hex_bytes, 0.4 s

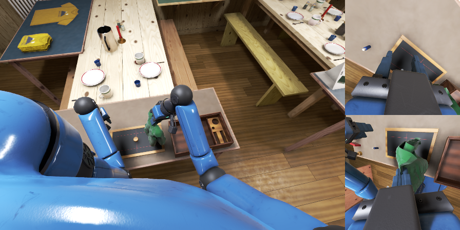R -82 580 313, -50 86 3, 79 45 42, 4. L -367 696 361, -11 98 16, 79 -1 61, 50. Base. Camera 867, 0 86 51, 100 0 0

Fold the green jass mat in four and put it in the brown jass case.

800800800800800800F2E80080080080080080077E800800800
